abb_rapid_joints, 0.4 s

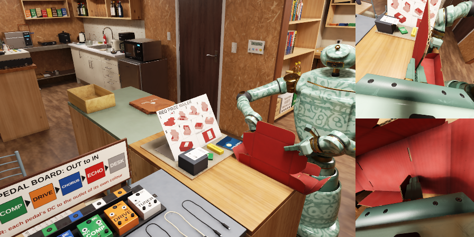R joints 76 40 -80 98 107 -86 75, 497 -125 31, 0 32 -95, 9 -94 -32, 0. L joints 64 28 -37 84 123 -90 -21, 580 72 204, 9 -86 -51, -100 -10 0, 3. Torso joints 288. Base. Camera 1557 582 814, -53 -74 -42, -81 59 -2
T_ROB_R: MoveAbsJ [76.0,39.6,-79.5,98.0,107.3,-85.6,74.9], vmax, fine, tool0;
T_ROB_R: g_MoveTo 0.0;
T_ROB_L: MoveAbsJ [64.2,28.1,-37.1,83.8,123.0,-89.5,-21.4], vmax, fine, tool0;
T_ROB_L: g_MoveTo 2.5;
Set_torso [287.9];
Set_base [0.0,0.0,0.0];

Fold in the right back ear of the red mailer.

T_ROB_R: MoveAbsJ [70.9,47.0,-69.6,93.9,114.5,-75.9,56.6], vmax, fine, tool0;
T_ROB_R: g_MoveTo 0.4;
T_ROB_L: MoveAbsJ [63.7,28.0,-37.1,83.6,122.8,-89.3,-21.6], vmax, fine, tool0;
T_ROB_L: g_MoveTo 0.0;
Set_base [0.1,-0.1,0.0];
